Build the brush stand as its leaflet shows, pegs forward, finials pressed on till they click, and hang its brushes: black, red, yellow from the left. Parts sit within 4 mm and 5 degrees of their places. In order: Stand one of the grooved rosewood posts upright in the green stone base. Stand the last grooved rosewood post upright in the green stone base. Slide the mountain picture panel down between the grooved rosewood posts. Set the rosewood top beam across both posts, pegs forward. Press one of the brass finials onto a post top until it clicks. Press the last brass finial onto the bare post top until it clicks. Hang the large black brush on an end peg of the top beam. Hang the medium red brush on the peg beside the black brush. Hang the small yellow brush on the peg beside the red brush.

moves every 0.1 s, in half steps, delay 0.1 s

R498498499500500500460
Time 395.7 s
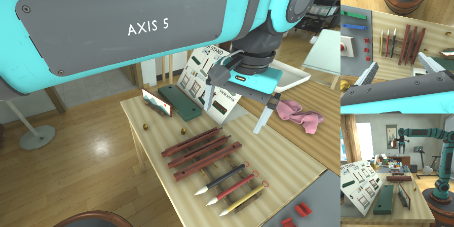C542 R537571320500600500422500562110

R496500502500496500460
R498502508502488501460
R496508514503476502460
R495512520506468501474
R495514525506462501500
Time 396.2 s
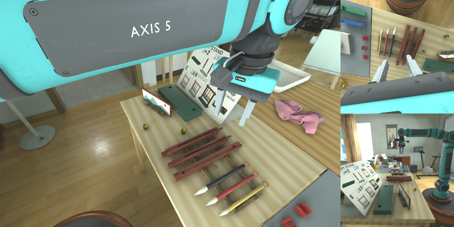C542 R537572323499600502415498553044

R495516527505458503500
R494518529505456503500
R495520532507454504500
R493520531507452504500
R494520529507452504500
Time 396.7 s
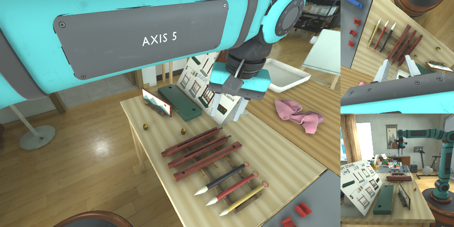C542 R536577329495600505402494521044

R494520529507454504500
R494520529508454502500
R493520531507454504500
R493520531507452504500
R493520531507454504500
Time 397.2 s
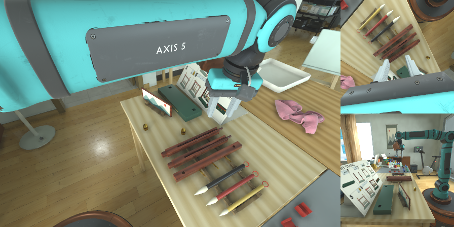C542 R535582336490599508402491484044

R494520529509454505500
R493520528509454505500
R493522528506452506500
R493522528506452506500
R493522528506454506500
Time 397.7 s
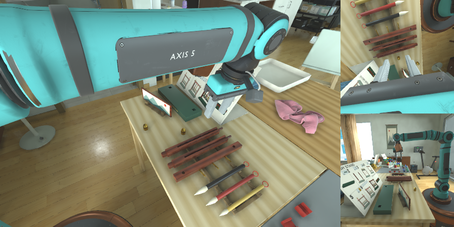C542 R535587343483598508414490449044

R494522526508454507500
R494522526508454507500
R494524526508454507500
R494524526506454506500
R492524525505454508500
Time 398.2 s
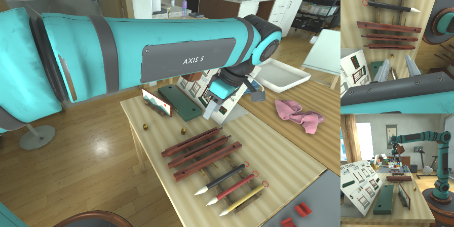C542 R534593349476597506438490422044

R494524526505454508500
R495524525507454509500
R493524524507454509500
R493526524506454510500
R493528524506454510500
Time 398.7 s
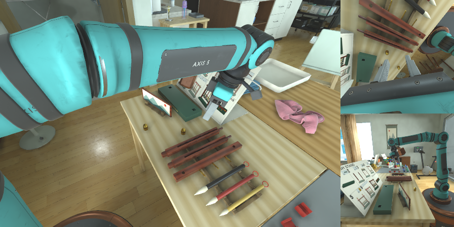C542 R533598354470595501467491406044

R494530522505454512500
R493532519505454512500
R493532519505454512500
R493534517505454512500
R493538517505454512500
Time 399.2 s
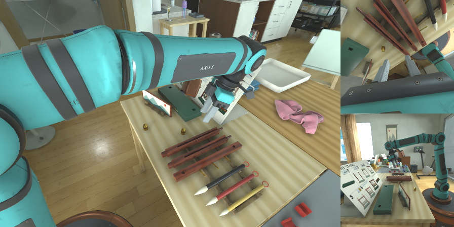C542 R532606359462592491506493400044

R494544515504454514500
R493552512503456515500
R491558507501458517500
R490568501500464516500
R487576495498470515500
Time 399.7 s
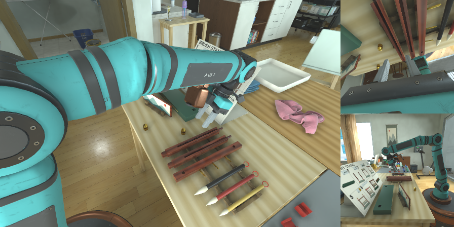C542 R531617362456588481537498407044

R486576492497480512500
R486566492
R490544494
R493522496
hold
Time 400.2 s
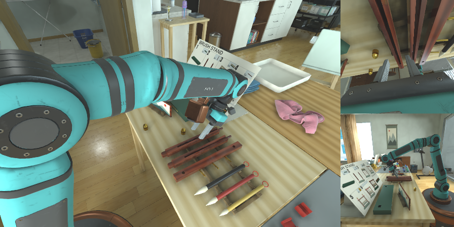C542 R528631360453584475547500412044

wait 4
R498496499
hold
hold
hold
R494514499
R490532497
R487546495
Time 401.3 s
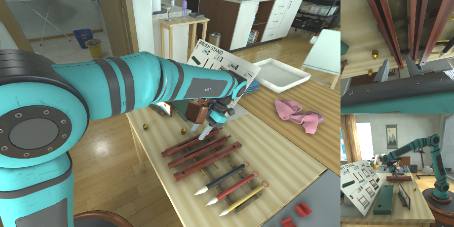C542 R528633360453585475547500412044

R488546493
R490538494
R491526495
R494514499
hold
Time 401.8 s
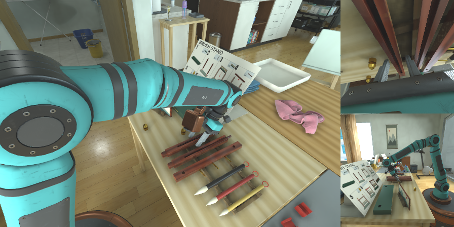C542 R526642359453585475547500412044

hold
hold
R498496499503502499460
R498496499501502498460
R498496499500500500462
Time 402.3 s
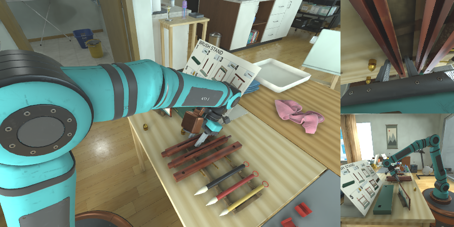C542 R526642359453585475547500412027

R498498499
R498494499
R498476499
R498452499
R498424503500504496500
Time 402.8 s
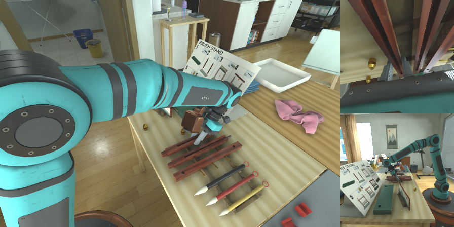C542 R526639359453585475547500412024

R500406507501506491500
R501392517499512483500
R505388526496518475500
R506398536493524468500
R507412539495526465500
